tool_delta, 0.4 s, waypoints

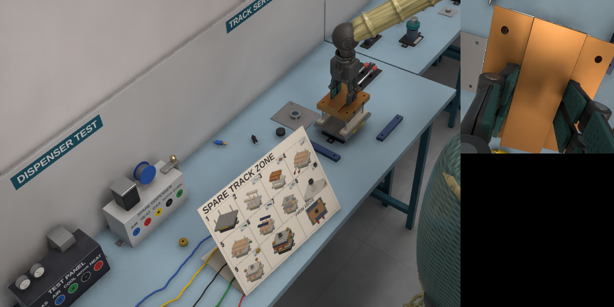R 244 1282 1519, 0 100 0, 76 0 -65, 48. Base. Camera 1440, -8 70 71, 99 11 0

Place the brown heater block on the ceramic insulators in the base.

R499500507500500500490 B500500500
